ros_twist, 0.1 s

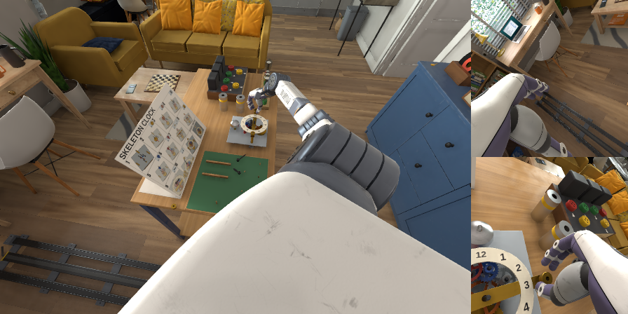R 481 -707 106, 0 0 -100, 98 -20 0, 25, tips 16 25 125, 24 65 125, 6 65 125, -10 41 66, -22 39 60. L 538 151 493, 0 0 -100, -100 0 0, 96, tips 15 12 123, 21 -106 124, 4 -106 125, -13 -107 122, -28 -104 102. Base. Head -52 55. Camera 94 -57 738, 36 -45 -82, -78 -62 0

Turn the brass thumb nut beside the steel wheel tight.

right_twist: {linear: {x: 0.051, y: 0.003, z: 0.000}, angular: {x: 0.00, y: 0.00, z: 0.00}}
right_gripper: {position: 0.024}
right_thumb: {thumb_x: 0.000, thumb_y: 0.000, thumb_z: 0.000}
right_index: {index_x: 0.000, index_y: 0.000, index_z: 0.000}
right_middle: {middle_x: 0.000, middle_y: 0.000, middle_z: 0.000}
right_ring: {ring_x: 0.000, ring_y: 0.000, ring_z: 0.000}
right_little: {little_x: 0.000, little_y: 0.000, little_z: 0.000}
left_twist: {linear: {x: 0.000, y: 0.000, z: 0.000}, angular: {x: 0.00, y: 0.00, z: 0.00}}
left_gripper: {position: 0.096}
left_thumb: {thumb_x: 0.000, thumb_y: 0.000, thumb_z: 0.000}
left_index: {index_x: 0.000, index_y: 0.000, index_z: 0.000}
left_middle: {middle_x: 0.000, middle_y: 0.000, middle_z: 0.000}
left_ring: {ring_x: 0.000, ring_y: 0.000, ring_z: 0.000}
left_little: {little_x: 0.000, little_y: 0.000, little_z: 0.000}
cmd_vel: {linear: {x: 0.000, y: 0.000}, angular: {z: 0.00}}
head: {pan: 0.00, tilt: 0.00}
